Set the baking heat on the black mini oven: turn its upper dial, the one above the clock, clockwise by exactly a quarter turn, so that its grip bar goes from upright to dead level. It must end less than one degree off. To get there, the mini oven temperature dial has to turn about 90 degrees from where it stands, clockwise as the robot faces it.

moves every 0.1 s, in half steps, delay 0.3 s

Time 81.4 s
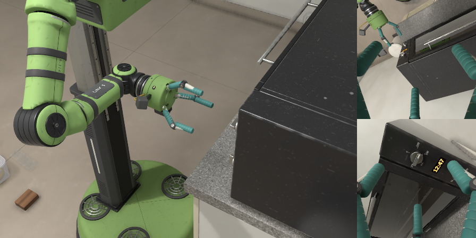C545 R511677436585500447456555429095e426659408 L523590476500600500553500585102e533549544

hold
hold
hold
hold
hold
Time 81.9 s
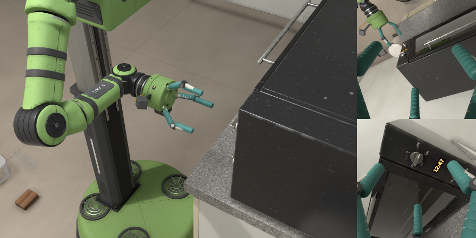C545 R511677436585500447456555429095e426659408 L523590476500600500553500585102e533549544

hold
hold
hold
hold
hold
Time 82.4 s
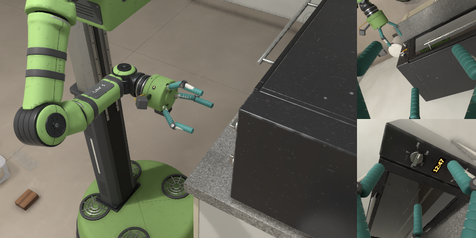C545 R511677436585500447456555429095e426659408 L523590476500600500553500585102e533549544

done
